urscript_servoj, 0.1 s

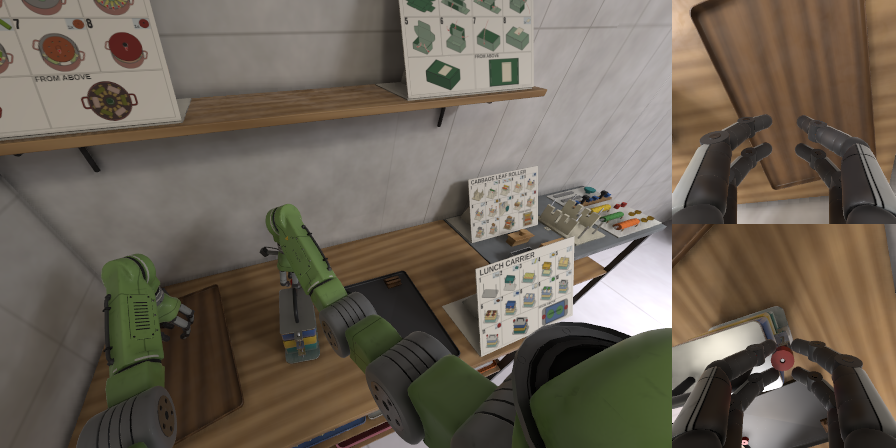R joints -14 44 7 56 129 136 167, 640 -63 1021, 0 0 -100, 91 -42 0, 16, tips 18 -16 146, 18 16 146, -18 16 146, -18 -14 145. L joints 10 18 42 46 131 133 21, 593 290 998, -1 0 -100, 16 99 0, 27, tips 18 21 147, 18 -21 147, -18 -22 147, -18 22 147. Torso joints 835. Base. Camera 117 -27 1691, 72 -25 -65, -32 -95 0
servoj([-0.2361, 0.7673, 0.1145, 0.9836, 2.2533, 2.3687, 2.9200]) # right
rq_move(223) # right
set_thumb([0.018, -0.016, 0.146]) # right
set_index([0.018, 0.016, 0.146]) # right
set_middle([-0.018, 0.016, 0.146]) # right
set_ring([-0.018, -0.014, 0.145]) # right
servoj([0.1783, 0.3086, 0.7323, 0.7958, 2.2828, 2.3276, 0.3686]) # left
rq_move(201) # left
set_thumb([0.018, 0.021, 0.147]) # left
set_index([0.018, -0.021, 0.147]) # left
set_middle([-0.018, -0.022, 0.147]) # left
set_ring([-0.018, 0.022, 0.147]) # left
set_torso([0.835])
set_base([0.000, 0.000, 0.0000])

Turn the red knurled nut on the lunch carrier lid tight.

servoj([-0.2380, 0.7627, 0.1168, 0.9873, 2.2499, 2.3742, 2.9195]) # right
rq_move(219) # right
set_index([0.018, 0.017, 0.147]) # right
set_middle([-0.018, 0.017, 0.146]) # right
set_ring([-0.018, -0.022, 0.146]) # right
servoj([0.1792, 0.3052, 0.7355, 0.7979, 2.2818, 2.3298, 0.3664]) # left
rq_move(200) # left
set_thumb([0.018, 0.022, 0.147]) # left
set_ring([-0.018, 0.021, 0.147]) # left
set_base([0.000, 0.000, -0.0001])
